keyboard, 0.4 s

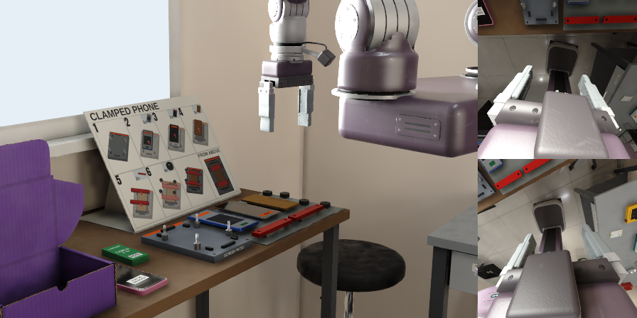R 298 188 1496, 0 100 0, 75 0 66, 94. L 95 223 1341, 0 100 0, 75 0 66, 94. Base. Camera 497, 0 22 98, 100 0 0

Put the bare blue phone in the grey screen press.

R> d5 r1 s1 L> d4 r2 s1 B 11 7 1.0
